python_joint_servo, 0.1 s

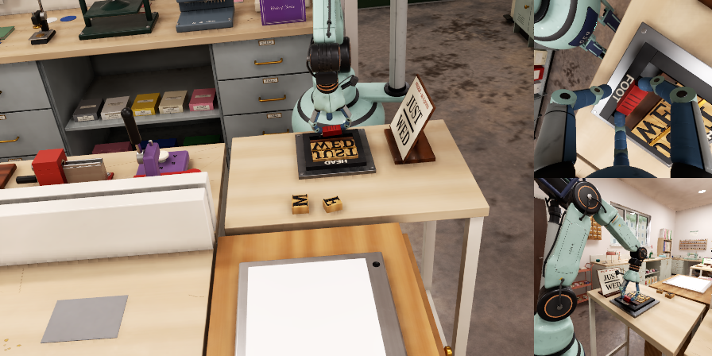R joints -5 1 118 0 68 -7, 285 29 61, -31 -2 -95, 93 22 -31, 50, tips 0 -27 143, 34 13 146, -33 13 146. Torso joints 172. Base. Camera 1793 238 904, -80 -22 -55, -20 97 -10
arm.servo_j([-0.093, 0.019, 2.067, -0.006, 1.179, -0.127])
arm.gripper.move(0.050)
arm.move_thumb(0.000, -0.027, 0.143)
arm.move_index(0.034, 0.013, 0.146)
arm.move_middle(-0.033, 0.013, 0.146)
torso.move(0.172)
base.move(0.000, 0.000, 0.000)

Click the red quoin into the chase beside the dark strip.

arm.servo_j([-0.054, 0.024, 2.079, 0.047, 1.138, -0.205])
arm.gripper.move(0.035)
arm.move_thumb(0.000, -0.027, 0.144)
arm.move_index(0.019, 0.011, 0.142)
arm.move_middle(-0.017, 0.010, 0.142)
